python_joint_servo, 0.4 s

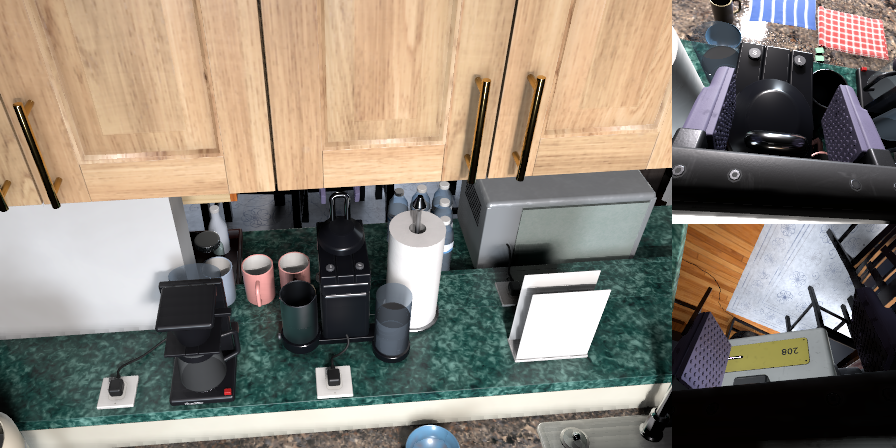R joints 128 34 -85 126 -49 91 -86, 297 -92 403, 0 0 -100, 0 -100 0, 94. L joints 115 81 -104 116 -148 88 81, 509 558 351, 60 69 -39, 75 -66 0, 68. Torso joints 524. Base. Camera 1352 1396 1294, -53 -54 -66, -70 71 -2
right.servo_j([2.234, 0.593, -1.489, 2.203, -0.859, 1.597, -1.498])
right.gripper.move(0.094)
left.servo_j([2.000, 1.413, -1.817, 2.031, -2.592, 1.534, 1.411])
left.gripper.move(0.068)
torso.move(0.524)
base.move(0.000, 0.000, 0.000)

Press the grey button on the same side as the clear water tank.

right.servo_j([2.235, 0.593, -1.489, 2.202, -0.858, 1.598, -1.498])
left.servo_j([2.067, 1.350, -1.779, 1.763, -2.236, 1.512, 1.196])
left.gripper.move(0.017)
